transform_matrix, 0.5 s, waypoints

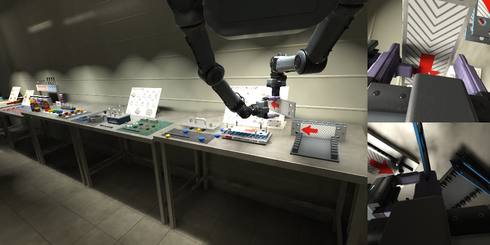R 611 -110 228, 0 0 -100, 49 -87 0, 3. L 566 -114 192, 49 -87 1, 1 -1 -100, 94. Base. Camera -701 33 505, 90 31 -30, 30 -95 -8
right matrix: 0.873 0.487 0.002 0.611 0.487 -0.873 -0.002 -0.110 0.001 0.002 -1.000 0.228; gripper: 0.003
left matrix: -0.869 0.009 0.494 0.566 -0.494 -0.009 -0.869 -0.114 -0.004 -1.000 0.013 0.192; gripper: 0.094
base: 0.000 0.000 0.000

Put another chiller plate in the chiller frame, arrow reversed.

right matrix: 0.873 0.487 0.000 0.611 0.487 -0.873 -0.002 -0.110 -0.001 0.002 -1.000 0.228; gripper: 0.000
left matrix: -0.869 0.008 0.495 0.572 -0.495 -0.007 -0.869 -0.122 -0.004 -1.000 0.010 0.192
